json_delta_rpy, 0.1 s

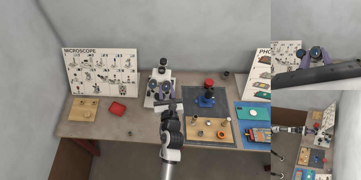R 769 196 290, 99 -16 0, -16 -97 18, 34. Base. Camera 391 339 924, 53 -1 -85, -16 -98 -8

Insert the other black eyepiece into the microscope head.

{"arm": {"position": {"x": 0.8, "y": -0.7, "z": -1.0}, "grip": 0.00}}
